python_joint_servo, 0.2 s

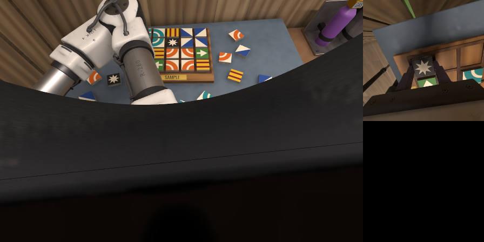R joints -7 94 -96 135 -92 83 53, 333 327 37, 1 0 -100, 100 -1 1, 49. Torso joints 627. Base. Head -6 66. Camera 229 -6 575, 40 -4 -91, -10 -99 0
arm.servo_j([-0.129, 1.638, -1.684, 2.357, -1.610, 1.449, 0.923])
arm.gripper.move(0.049)
torso.move(0.627)
base.move(0.000, 0.000, 0.000)
head.move(-0.104, 1.153)

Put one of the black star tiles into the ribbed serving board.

arm.servo_j([-0.129, 1.634, -1.693, 2.356, -1.619, 1.445, 0.923])
arm.gripper.move(0.040)
head.move(-0.102, 1.152)
